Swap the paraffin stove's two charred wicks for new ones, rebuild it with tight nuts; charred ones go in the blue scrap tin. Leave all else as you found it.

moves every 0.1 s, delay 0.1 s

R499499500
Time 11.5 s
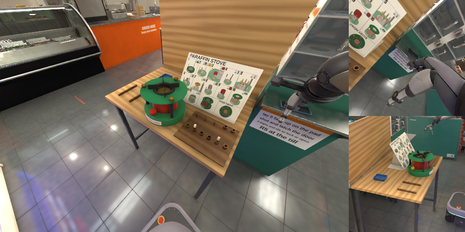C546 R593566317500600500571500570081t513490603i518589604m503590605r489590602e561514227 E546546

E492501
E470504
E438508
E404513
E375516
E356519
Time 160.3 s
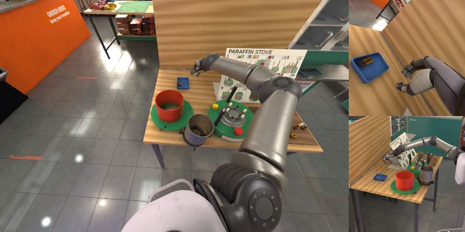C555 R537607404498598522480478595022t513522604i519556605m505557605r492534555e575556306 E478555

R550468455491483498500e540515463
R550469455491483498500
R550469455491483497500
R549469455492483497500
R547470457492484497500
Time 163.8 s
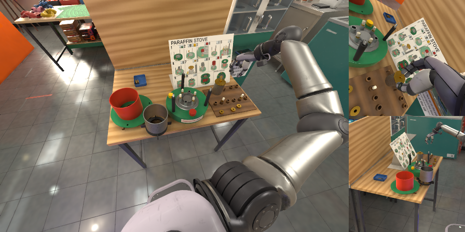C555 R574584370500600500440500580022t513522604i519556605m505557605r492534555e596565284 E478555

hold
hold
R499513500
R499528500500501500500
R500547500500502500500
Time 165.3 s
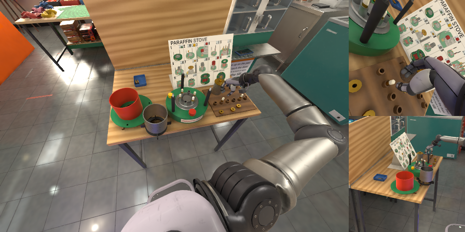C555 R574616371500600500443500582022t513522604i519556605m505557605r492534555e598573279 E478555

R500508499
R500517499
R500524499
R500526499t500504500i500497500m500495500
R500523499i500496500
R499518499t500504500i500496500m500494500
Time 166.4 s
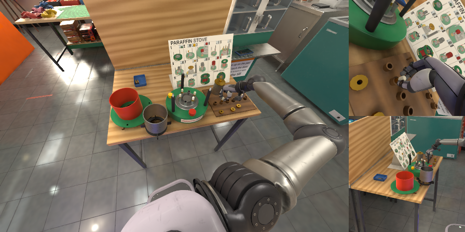C555 R574627371500600500443500582007t513528605i520549605m506547606r492534555e598574280 E478555

hold
Rt500507498i500499499m499497499
Rt501513496i499498498m499494498r500500498
Rt501511497
Rt501510497i499496499r500500497
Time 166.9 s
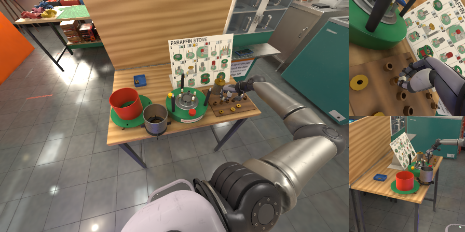C555 R574627370500600500443500582005t513529604i520546605m505547605r492534555e598574280 E478555

R500497500m500494497
R499485500r500500498
R498470500t500509497i499496498r500500498
R492452498500502500500
R485439495500503500500r500500498
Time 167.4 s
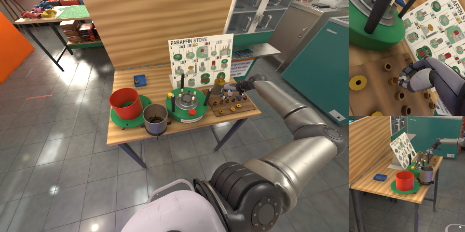C555 R574623371500600500443500582004t513530604i520546605m505546605r492534551e598574279 E478555

R475434493500505500500
R467434490500507500500r500501498
R461436489500508500500
R458437488500509500500t500511497m500493497
R457437488500509499500t500513496i499495498m500492496r500501499
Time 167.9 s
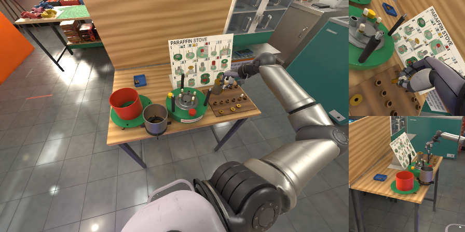C555 R565600368500600500449500586004t513530604i519546605m505546605r492535548e598572280 E478555

R455440487500510499500
R448453485500511500500t500513495r500501499
R440471484500512500500
R435494482500513500500
R434513482500513500500
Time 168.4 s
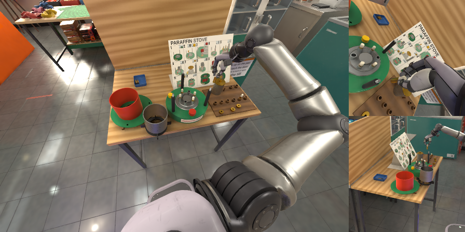C555 R549580364500600500460500592004t513530604i519546605m506546605r492536547e595563285 E478555

R435528482500514500500
R438536483500513501500
R447543485500511501500
R459547488500508501500
R475543492500505501500
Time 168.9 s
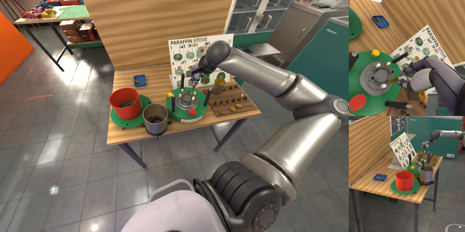C555 R522588357501600500478500598004t513530604i519546605m506546605r492536547e589555292 E478555

R487535495
R494521497
hold
R499503499
Rm499491495
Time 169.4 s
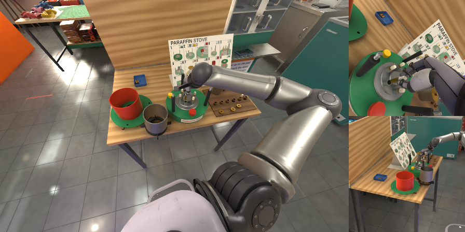C555 R516601355500600500483500599004t513530604i519546605m506546605r492536547e586555295 E478555

hold
hold
hold
R500501500
R501503501
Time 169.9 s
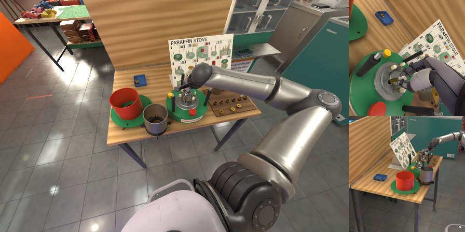C555 R516601355500600500483500598004t513530604i520546605m506546605r492536547e587555295 E478555

R501506501
R501507501
R501507500
R500507500
R500507499
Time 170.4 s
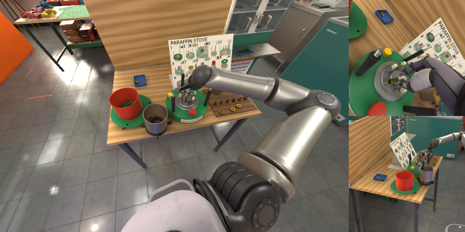C555 R517603355500600500483500599004t513530604i520546605m506546605r492536547e587556295 E478555

R499508499
R499508499
R499507499e500505501
R499507499e500505501
R499507499t499513496i499496499m498490495e500505501
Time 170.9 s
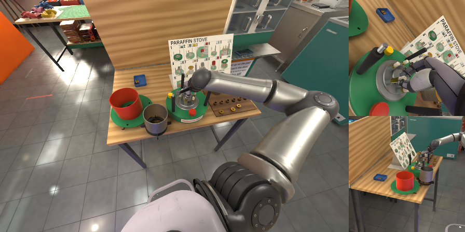C555 R517607355500600500483500598004t513530604i520546605m506546605r492536547e587557295 E478555

R499507499
R498507499
R498507499
R499507499
R499505499
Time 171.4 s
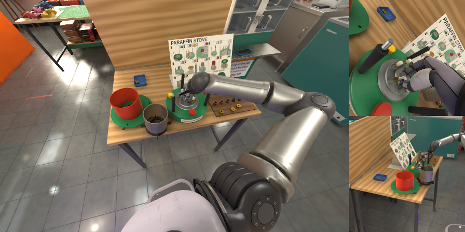C555 R516609355500600500483500599004t513530604i519546605m505546605r492536547e587558295 E478555

hold
hold
R500500500
hold
hold
R500500500t499507498i500498499m500495497
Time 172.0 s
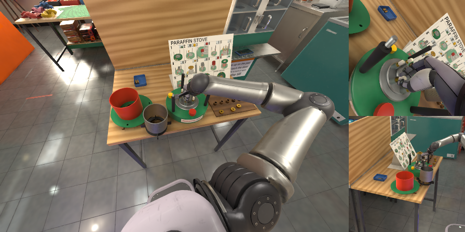C555 R516611355500600500483500598004t513530604i519546605m505546605r492536547e587558296 E478555

R500501500t500501500i500500501m500500501
Rt500499500i500502500m500502500
Rt500498500i500503500m500503500
Rt500496499i500504499m500504499
Rt500493500i500508500m500509500r500499502
Rr500499504
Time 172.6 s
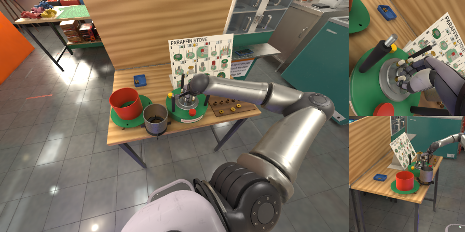C555 R517611355500600500483500599012t513526604i520550605m505550605r492536547e587559295 E478555

Rt499497500r500498505
R499497499r500499505
R499486499r500499504
R502472500r500500503
R513458503
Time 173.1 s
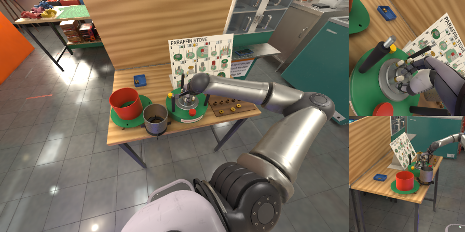C555 R516609355500600500483500599022t512522604i520556605m505557605r492534554e587558295 E478555

R526450506500501500500
R540450510500502500500
R551455512
R558462514500503499500
R562471515
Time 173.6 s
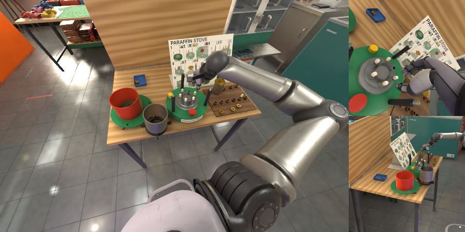C555 R527593358500600500484500599022t512522604i520556605m505557605r492534555e591559290 E478555

R564486515500503499500
R565501516500503500500
R565516516500503500500
R564525516500503500500
R563530515500503499500
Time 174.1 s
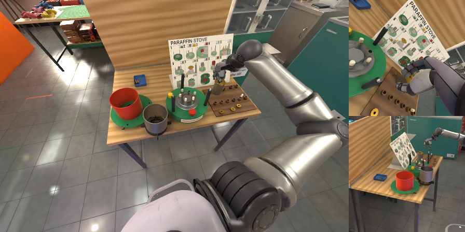C555 R552588364500600500488500599022t512522604i520556605m505557605r492534555e597567283 E478555

R563532515
R563533515500503499500
R563533515
R563533515501503499500
R562533515501503499500
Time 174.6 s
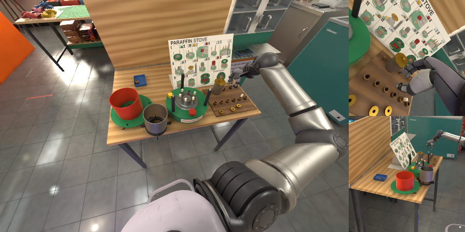C555 R577601371500600500491500600022t512522604i520556605m505557605r492534555e599575278 E478555

R560532515
R555528514501503500500
R545522511
R533516507
R519508504500501499500
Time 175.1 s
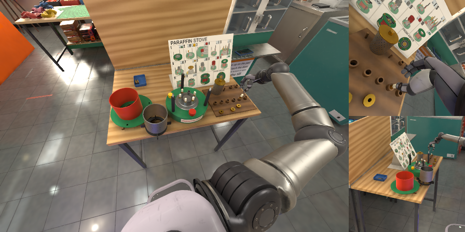C555 R601614377499600500495500600022t512522604i520556605m505557605r492534555e598574279 E478555

hold
hold
R500500500
hold
hold
R499509499
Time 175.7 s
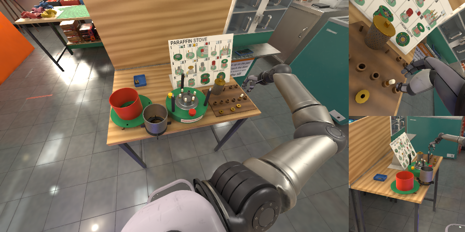C555 R605615378500600500495500600022t512522604i520556605m505557605r492534555e598572281 E478555

R499518499
R499525499
R499526499t500504500i500495500m500495500
R499522499t500505500
R499517499i500494500m500495500
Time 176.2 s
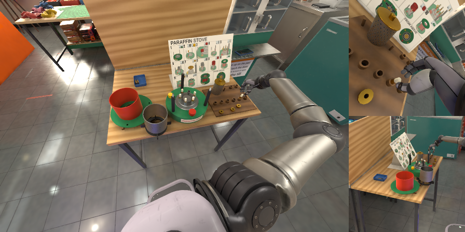C555 R605623377500600500495500600018t512523604i520554606m505554606r492534555e597572281 E478555

R499510499t500504500i500494500m500494500
Rt500504500i500494500m500495500
R499501499t500504500i500494500m500494500
Ri500494499m500494499
Rt500503499i500497499m500498499
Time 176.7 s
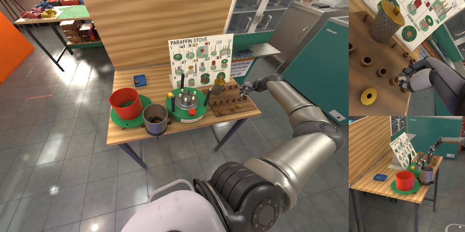C555 R605626378500600500495500600006t512528605i520546606m505547606r492534555e597572281 E478555

Rt501510497i499497498m500497498r500500498
Rt502516495i498496498m500495497
Rt502515495i498495498m500494497r500500497
Ri498493497m499492496
Rr500500498
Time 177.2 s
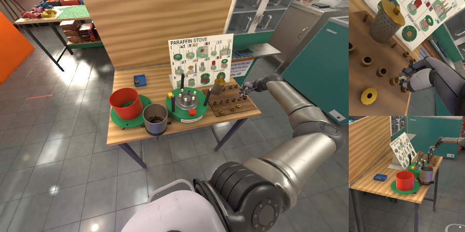C555 R605627377500600500495500600004t513530604i520546605m505547606r492534553e597572281 E478555

R499497499i499492497r500500498
R499485500r500500498
R496471500
R485457499t501513495i498494498r500500498
R471452498500499500500
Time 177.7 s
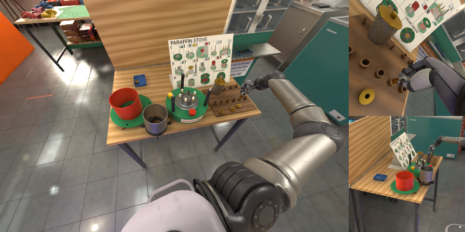C555 R605623377500600500495500600002t513531604i521544605m504546605r492534550e597573281 E478555

R453457497500498500500
R440466497500497500500t500512496r500501499
R431475497500497500500
R427479497500497500500
R426480497500497501500r500501499
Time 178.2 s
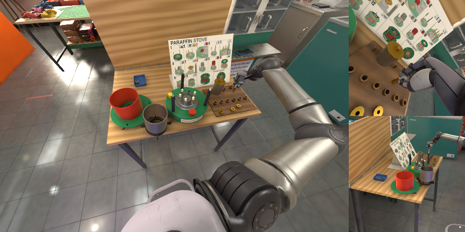C555 R585608377500600500492500600002t513531604i520544605m504547605r492535548e598572280 E478555

R426480497500497501500
R426481497500496501500
R426481497
R426481496500496500500
R426481496
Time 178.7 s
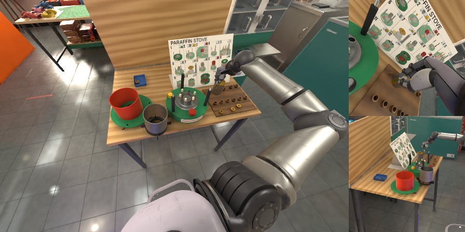C555 R559601376500600500489500599002t513531604i520544605m504547605r492536547e595565286 E478555

R426481496500496500500t499512496m501492496e476472525
R428483497
R434495497500497501500
R444508497500497501500
R462518497
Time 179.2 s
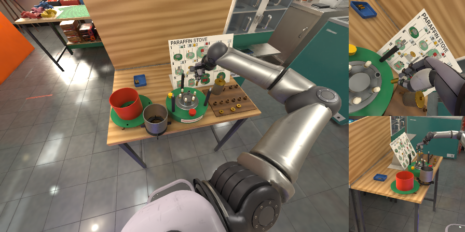C555 R529595375500600500484500599002t512531604i520544605m506547606r492536547e585554296 E478555

R480521498
R492516499
hold
R499503499
hold
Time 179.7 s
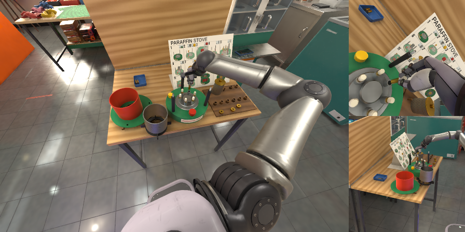C555 R522601375499600500483500598002t512531604i520543605m506547606r492536547e581552299 E478555

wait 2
R500500500
R501502500
R501504501
R501506501t501513495i499496498
R501507500
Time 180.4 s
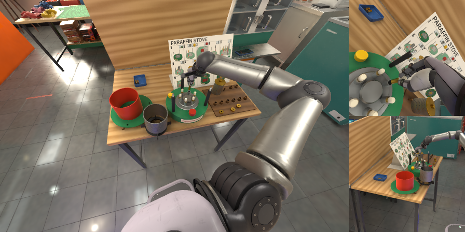C555 R522602375499600500483500598002t512531604i520543605m506547606r492536547e581553299 E478555

R500507500
R500507499
R499507499
R499507499
R499507499
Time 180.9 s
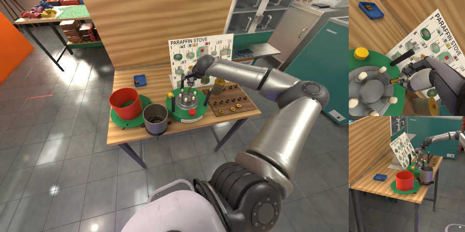C555 R523605375499600500483500598002t513531604i521544605m506548606r492536547e581553300 E478555

R499507499
R499507499
R499507499
R499507499
R499507499t501512496m499490495
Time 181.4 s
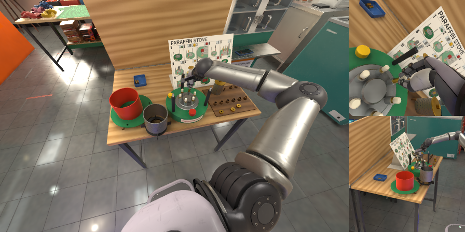C555 R522608375499600500483500598002t513531604i521544605m506548606r492536547e581554300 E478555

R499507499
R499507499
hold
hold
hold
